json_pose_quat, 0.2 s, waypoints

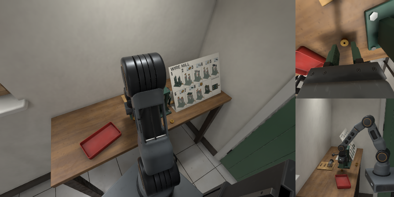R 385 -169 811, 0 0 -100, -48 -87 0, 34. Base. Head -45 46. Camera -3 109 1443, 49 -49 -72, -71 -70 0
{"arm": {"position": [0.385, -0.169, 0.811], "rotation": [0.002, 0.968, -0.250, -0.001], "gripper": 0.034}, "base": [0.000, 0.000, 0.000], "head": [-0.790, 0.801]}

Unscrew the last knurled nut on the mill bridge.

{"arm": {"position": [0.384, -0.172, 0.848], "rotation": [0.001, 0.895, -0.446, -0.001]}}
